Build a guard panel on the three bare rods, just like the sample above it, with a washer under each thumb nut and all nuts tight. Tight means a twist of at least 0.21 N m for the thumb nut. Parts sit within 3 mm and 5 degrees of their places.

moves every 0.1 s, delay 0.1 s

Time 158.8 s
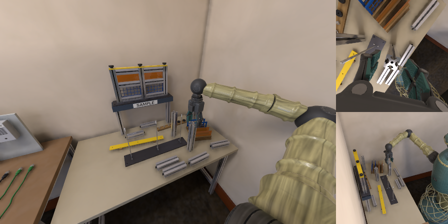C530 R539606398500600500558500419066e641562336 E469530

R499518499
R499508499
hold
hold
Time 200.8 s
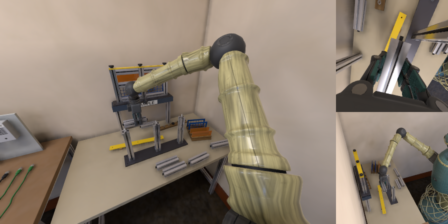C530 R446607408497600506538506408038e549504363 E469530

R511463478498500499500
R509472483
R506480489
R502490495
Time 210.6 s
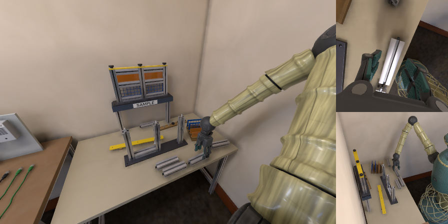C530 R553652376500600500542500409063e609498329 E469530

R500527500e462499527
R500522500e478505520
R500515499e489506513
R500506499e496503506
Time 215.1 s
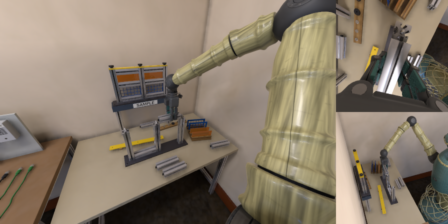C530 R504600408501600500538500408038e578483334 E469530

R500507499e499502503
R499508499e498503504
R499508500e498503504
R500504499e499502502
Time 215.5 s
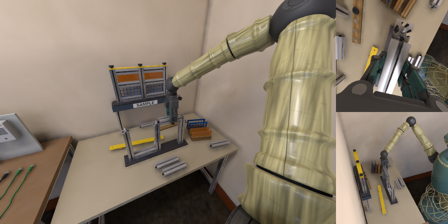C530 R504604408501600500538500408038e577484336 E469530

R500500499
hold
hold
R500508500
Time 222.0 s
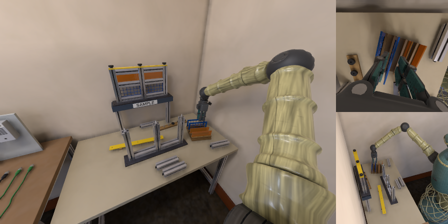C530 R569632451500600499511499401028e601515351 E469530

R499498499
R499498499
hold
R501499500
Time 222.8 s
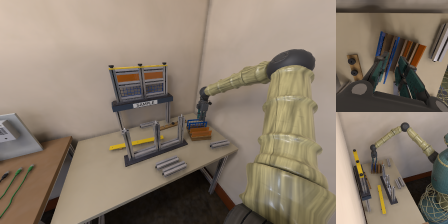C530 R569632451500600500511500401028e601515351 E469530

R500522499501501500500
R500523500e496507507
R500519499
R499512499
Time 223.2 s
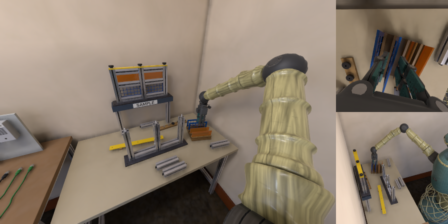C530 R569641451500600500510500400028e600519354 E469530

R499505499
hold
hold
R499499499500500499472
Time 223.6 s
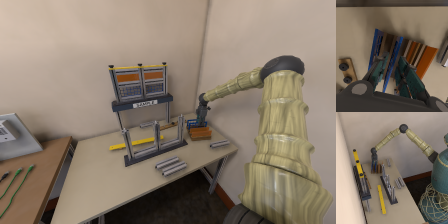C530 R569644451500600500510500400028e600520355 E469530

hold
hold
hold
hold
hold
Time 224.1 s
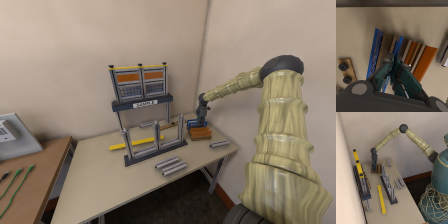C530 R569644451501600500510500400005e600520355 E469530

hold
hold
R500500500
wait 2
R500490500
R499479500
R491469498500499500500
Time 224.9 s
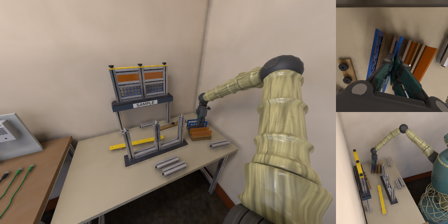C530 R569644451501600500510500400005e600519355 E469530

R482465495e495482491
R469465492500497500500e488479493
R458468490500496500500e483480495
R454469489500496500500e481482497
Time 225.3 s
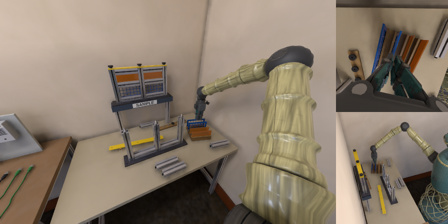C530 R561629449500600500512500401005e596512350 E469530

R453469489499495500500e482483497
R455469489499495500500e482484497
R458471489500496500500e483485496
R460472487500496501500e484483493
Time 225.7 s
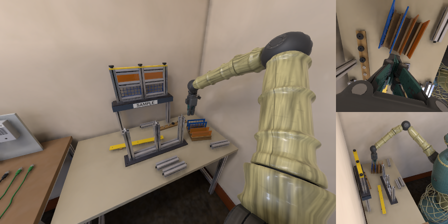C530 R542616446501600500519500402000e589503349 E469530

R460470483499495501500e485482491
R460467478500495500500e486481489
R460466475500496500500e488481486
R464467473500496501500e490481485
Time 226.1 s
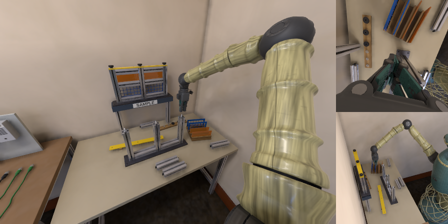C530 R524603439501600500526500403000e582495345 E469530

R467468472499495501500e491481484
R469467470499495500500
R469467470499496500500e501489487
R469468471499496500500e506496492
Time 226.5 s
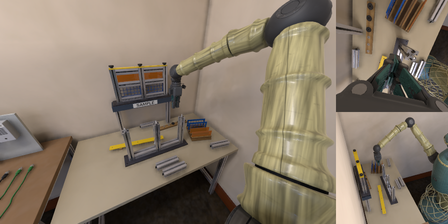C530 R509589427500600500533500405000e577486338 E469530

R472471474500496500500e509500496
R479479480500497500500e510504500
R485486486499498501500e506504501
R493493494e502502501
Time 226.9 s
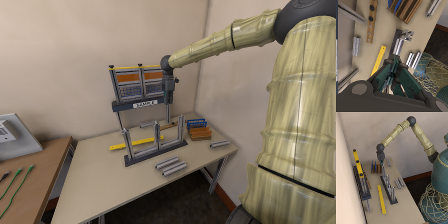C530 R497576416501600501538501407000e580485335 E469530

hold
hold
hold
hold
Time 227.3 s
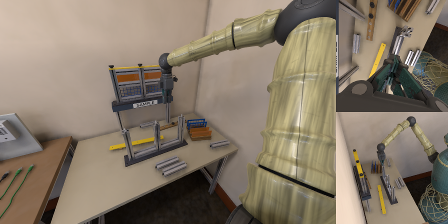C530 R495575415500600500538500408000e580485335 E469530

hold
R508505504500501500514
R518511509500502500509
R529518515500503500500
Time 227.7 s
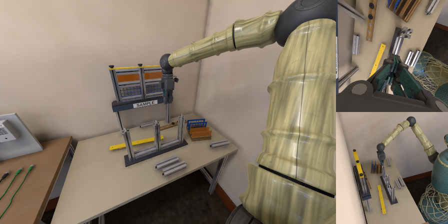C530 R498576416500600500537500407005e582486336 E469530

R537523519500504500500e518513505
R538526521500504500504e517514505
R538527521501504499507
R538528520501505499500
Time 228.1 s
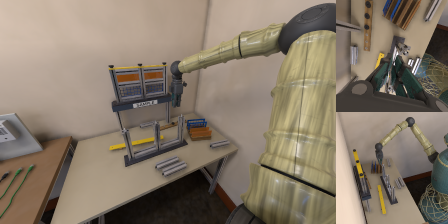C530 R513586424500600500532500405014e589491338 E469530

R538529519500505500503
R538531519500504500500e516517507
R538531519501504499500e513515507
R536530518501504499500e512516507
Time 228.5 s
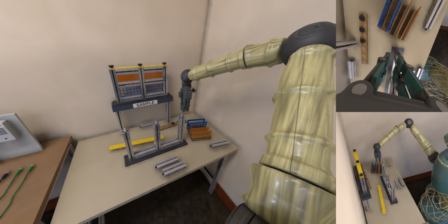C530 R531600432500600500526500403018e597500341 E469530

R535530518500505500505e512518508
R535531518500505500500
R536532519501504499500
R536531519501504499500
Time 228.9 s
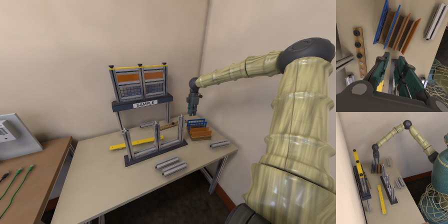C530 R547613440500600499519499402023e603508344 E469530

R535530518500504500504
R534529517501504500500e507519509
R531527516501504499500
R523519512501503499500
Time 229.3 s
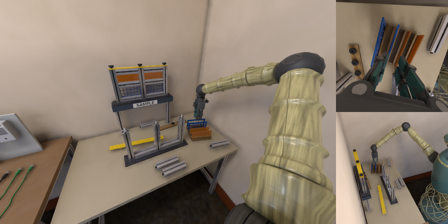C530 R562627448500600500513500401027e607517348 E469530

R515512507501502499500
R506504503
R500501500500500500504
R498499499500500500500
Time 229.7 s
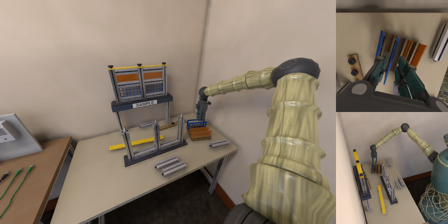C530 R568632451500600500510500401027e607522349 E469530

hold
R499498498501500500497
R499499499
R499500500
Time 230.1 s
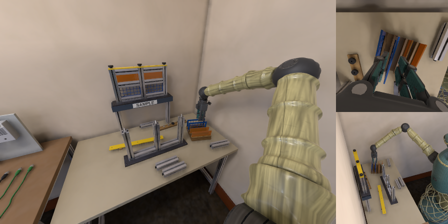C530 R568632450500600500510500401028e608521349 E469530

hold
R501501500
hold
hold
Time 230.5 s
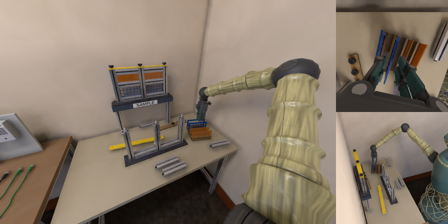C530 R568632451500600500510500401028e609522350 E469530

R499506499
R500515498
R500521498499500499500
R500522500e495508508
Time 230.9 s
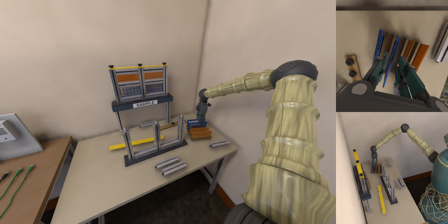C530 R569637451500600500510500401028e609523351 E469530

R500519500e496506506
R500512500e499504503
R499505499e500502501
Re500501500
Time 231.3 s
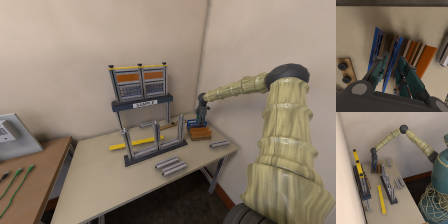C530 R569644451501600499510499401028e607526354 E469530

hold
R498498500500500500472
hold
R500499499
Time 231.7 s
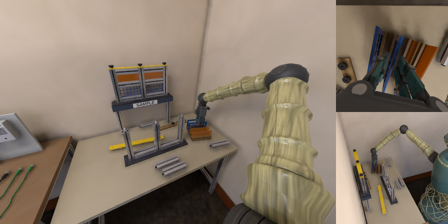C530 R568644451501600499510499401026e607527354 E469530

R501500499
hold
hold
R500489499
R499478499
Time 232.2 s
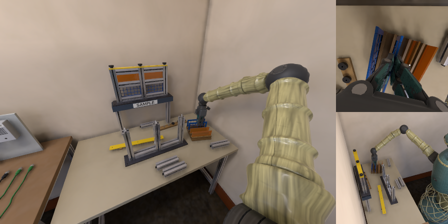C530 R569644451501600500510499401005e608527354 E469530

R492468498
R482465495500499500500e495482493
R469465492500497500500e488479495
R458467490500496500500e484480498
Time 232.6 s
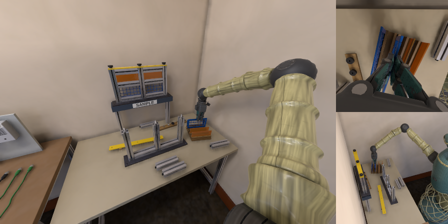C530 R566634450500600500511500401005e606521350 E469530

R453468489500496500500e482482500
R453468488500495500500
R454469488500495500500
R456470488500496500500
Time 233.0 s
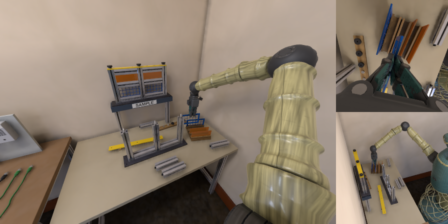C530 R545619445501600500518500402005e597511348 E469530

R459470487500496501500e484485497
R462471485500495501500e485483494
R464470481500495501500e487482492
R464468476500496500500e489481489
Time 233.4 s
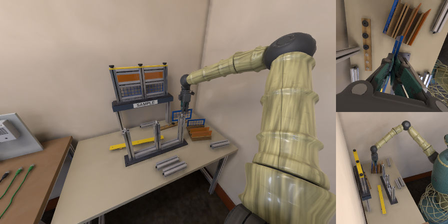C530 R530607442501600500523500403005e592504348 E469530

R466466472499496500500e491481487
R466465470499495500500e491481487
R467467470500496500500e491481486
R468468471500496501500e491482486
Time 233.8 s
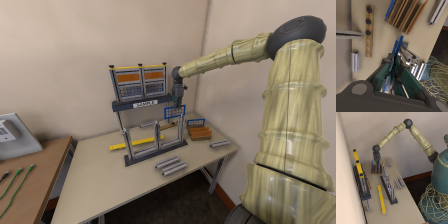C530 R512591430501600500531500405005e587495343 E469530

R471468471499496501500e492484486
R473469473499496500500
R479478479500497500500
R485485487500498500500
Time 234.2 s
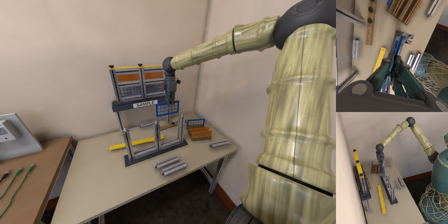C530 R499578418501600500537500407005e582487337 E469530

R493493494
hold
hold
R500499500
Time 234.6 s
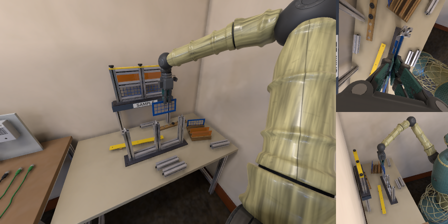C530 R495574414501600500538500408005e581485335 E469530

R500500499
R505504495
R511508492
R515511488
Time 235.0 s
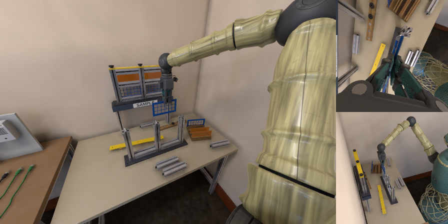C530 R496575414501600500538500408005e582486335 E469530

R516513487e516502493
R512513490e511501495
R506511494e507502499
R502508498e502502501
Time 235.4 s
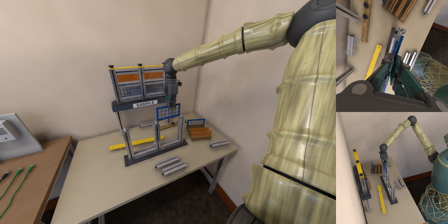C530 R502581409500600501538500408005e588487333 E469530

R501507499e500501502
R500506499e500501502
R499506499e500502502
R499504500e500501501
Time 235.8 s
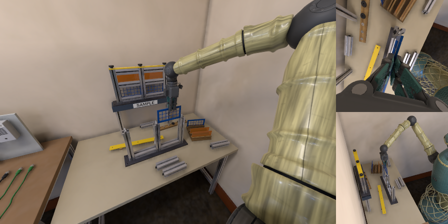C530 R503585408501600500538500408005e589488333 E469530

hold
hold
hold
R500510500
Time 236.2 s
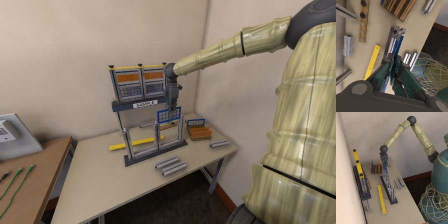C530 R503586408501600500538500408005e588488334 E469530

R500523500499499500500
R499536500e496509513
R499543500e493510515
R499545499e493511516
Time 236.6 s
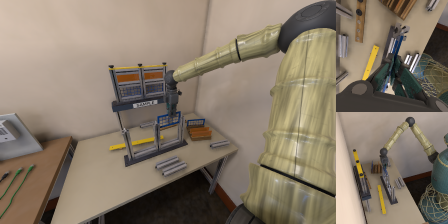C530 R503595409501600499539499408005e587490337 E469530

R500546499e492512517
R501546500e491513517
R500546500e490514518
R499542500e490513517
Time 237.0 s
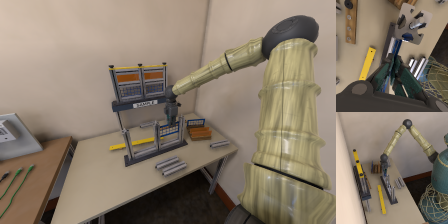C530 R503616409501600499539499408005e583496345 E469530

R500539499e490512516
R500529499e492510512
R500519499e495507508
R500512499e496505505
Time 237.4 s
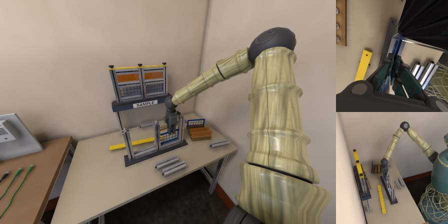C530 R503633409501600499539499408005e579501352 E469530

R499509499
R498505499
hold
R500500500
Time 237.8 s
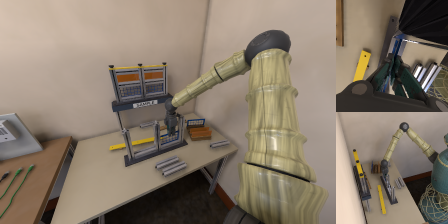C530 R503637409501600500539499408005e578502354 E469530

hold
R500501500500500500516
hold
hold
R500499499
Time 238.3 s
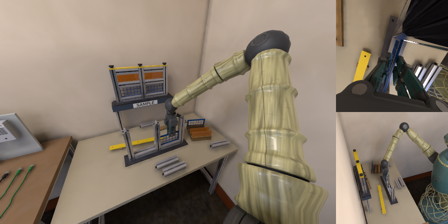C530 R503637409501600499539499408017e578503354 E469530

R500497499
R500488500
R500476500
R500462499e511487484
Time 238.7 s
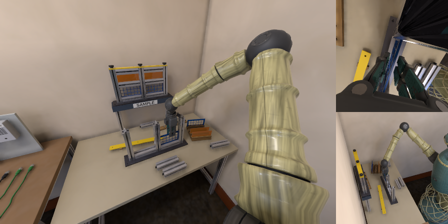C530 R503635408501600499539499408022e579502353 E469530

R499454501e510485482
R493463514500501500500e501492493
R489480529500503500505e489502507
R487499542499504500500e479511518
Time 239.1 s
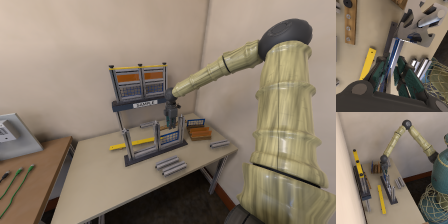C530 R502618411500600500538500408022e582497348 E469530

R489509547500504500500
R500512548501505500500
R513512545501505500500
R528511538501505500500e506517512
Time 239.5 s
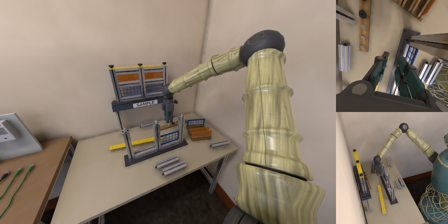C530 R499620430500600499532499405027e574503356 E469530

R539510530501505500500e515514505
R545508523501504500503e523512500
R548507519501504500500e526512498
R549506519501504500500e526511497
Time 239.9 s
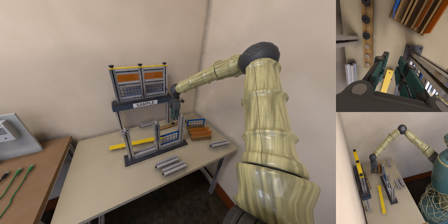C530 R515624444500600499526499403029e580511359 E469530

R549507518500504500496e524512498
R549507518500504500500
R549507517500504499500
R549507518501504499500
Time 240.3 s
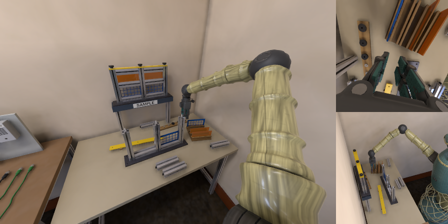C530 R536628452499600499520500402026e591517358 E469530

R548507518501504499500e517513498
R546507517500504499500e514513499
R541506515500504500500e512513500
R532504512500503500505
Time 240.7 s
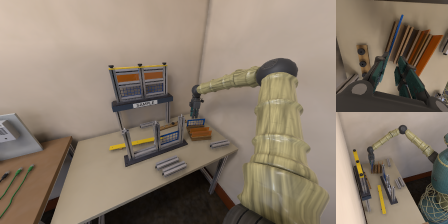C530 R555630458500600500514500401026e599523357 E469530

R521502508
R509500503501501499500
R501499500501501499497
hold
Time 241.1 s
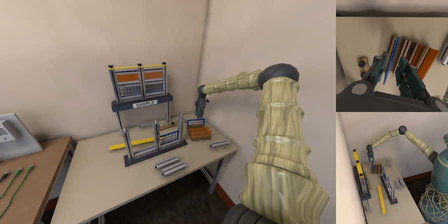C530 R568632463499600499511499401031e602527357 E469530

hold
hold
hold
R498499499
